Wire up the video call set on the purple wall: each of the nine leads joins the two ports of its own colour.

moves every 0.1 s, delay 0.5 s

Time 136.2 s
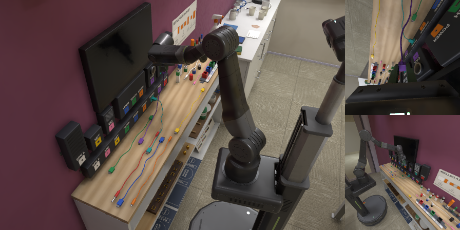C542 R489711570496591542400499492018e542620477

R507532518500482500500
R505531515500482500500
R503529512500481500500
R502527510501481500500
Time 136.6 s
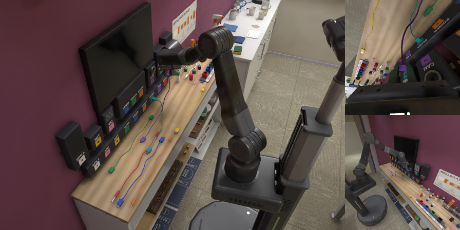C542 R494727583487591540405500470018e540626488

R500525507501482500500
R499523504500482500500
R498522502500483500500
R497521501500484500500
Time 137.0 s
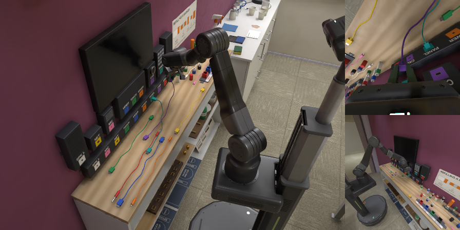C542 R496741591477591535416500446018e539632500

R496518500500486500500
R497517499500488500500
R498514499500490501500
R498512499500492501500
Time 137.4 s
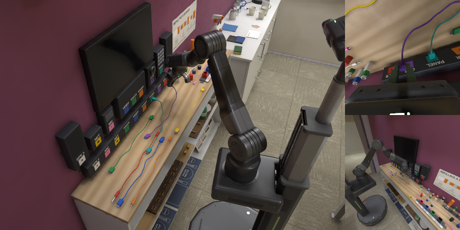C542 R496752594468591528434500425018e538639508

R499510499500494500500
R499509499500496500500
R500506499501498500500
R500503499501499500500
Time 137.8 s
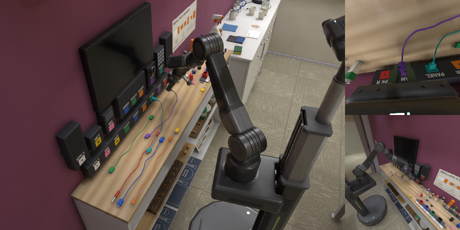C542 R494761595463591521450500414018e537645515

hold
hold
hold
R501499499
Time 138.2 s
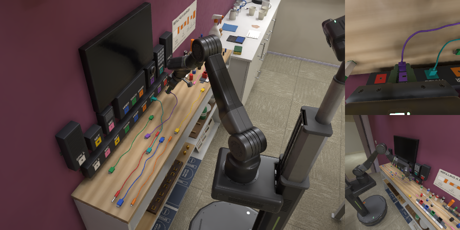C542 R493765595461590518457499410018e536649518

hold
R500499498
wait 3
R494498502
R488497505500499500500
R485497506
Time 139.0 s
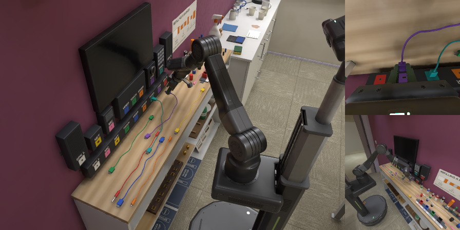C542 R493766595461590518457500410018e536649518

R486498506
R490498504
R494499502
R497498501
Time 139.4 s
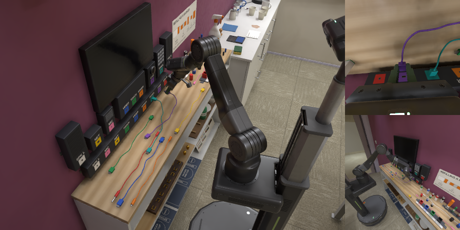C542 R491766596461590518457500410018e535649518

R496499501
R494498502
R492499503
R487499505
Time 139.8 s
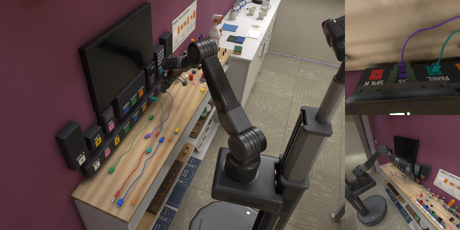C542 R486765598461590518458500409018e533652519

R483499507
R484499507
R489499505
R493499503
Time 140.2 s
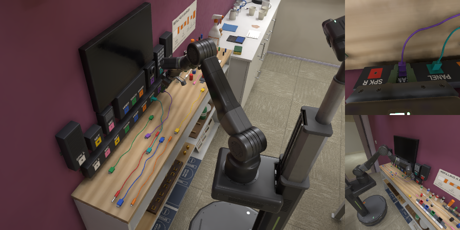C542 R484765599461591518458500409018e532654520

R498499501
R498499500
R498499500
hold
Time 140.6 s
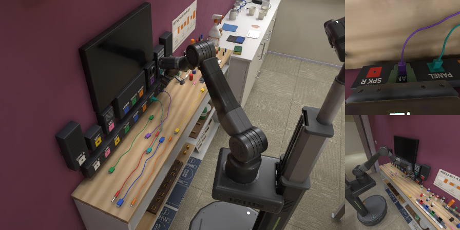C542 R483765600463591516458499409018e530656521

hold
R498499500
R499499499501500501510
hold
